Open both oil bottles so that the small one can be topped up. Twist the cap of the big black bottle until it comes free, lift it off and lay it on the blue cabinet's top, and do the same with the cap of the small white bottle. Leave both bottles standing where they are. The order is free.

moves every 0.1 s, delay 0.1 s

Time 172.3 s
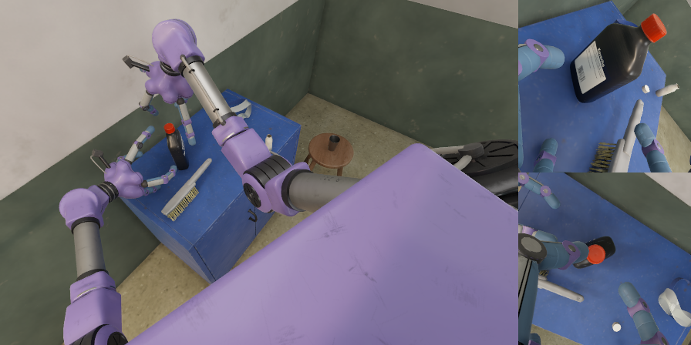C555 R421639410469593518581515557058t500462679i646500658m500539679r354500658 L406679385540538584516407534196t500627670i572500679m500387678r428500679

R488492500490525485500
R492494499493518489500
R496497499497508495500
hold
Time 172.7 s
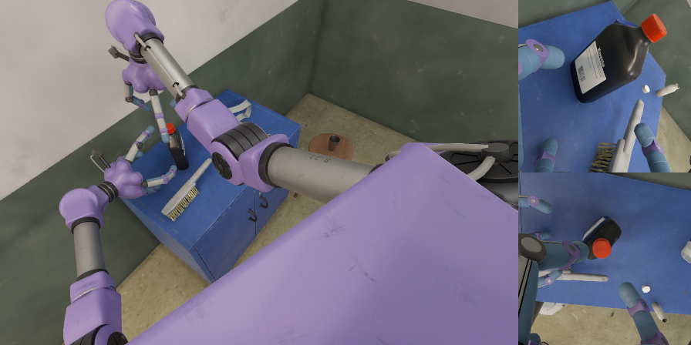C555 R418636409492599512596504528058t500461679i646500658m500539679r354500658 L406679385540538584516407534196t500627670i572500679m500387678r428500679

hold
hold
Rt500499500
Rt500488504i494500505m500512503r506500505
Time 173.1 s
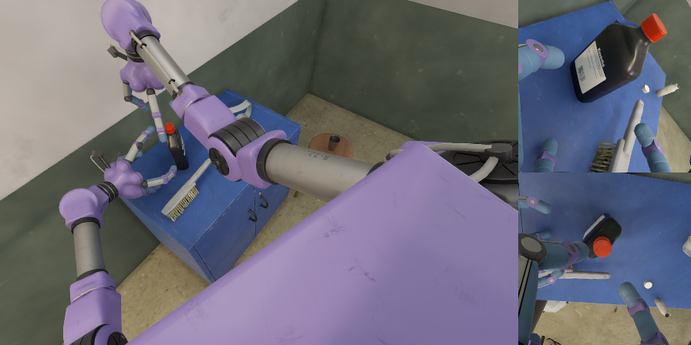C555 R418637410492599512596504528058t500461679i646500658m500539679r354500658 L406679385540538584516407534196t500627670i572500679m500387678r428500679

Rt500468506i483500513m500535506r517500513
Rt500445503i471500518m500557502r529500518
Rt500446497i470500516m500557496r530500516
Rt500462494m500539494
